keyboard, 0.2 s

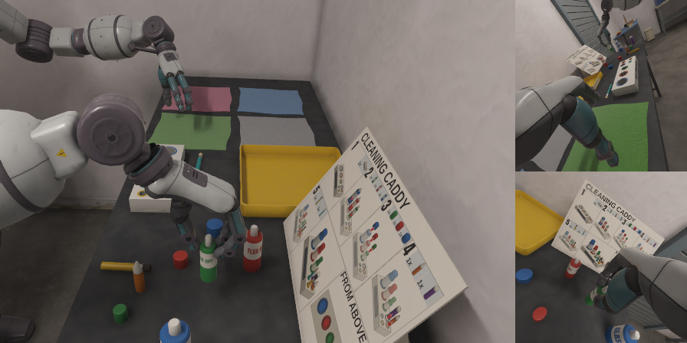R -58 460 490, 1 100 1, 100 -1 2, 20, tips 21 38 153, 30 79 154, 6 79 155. L -237 515 1189, 14 97 -22, -50 26 82, 119, tips 21 14 152, 30 -130 154, 6 -130 154. Base. Camera 611, 3 54 84, 100 -6 0

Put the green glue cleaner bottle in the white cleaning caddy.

R> a14 r3 w31 x15 thumb 0 3 -1 index -1 -2 -1 middle 0 -1 0
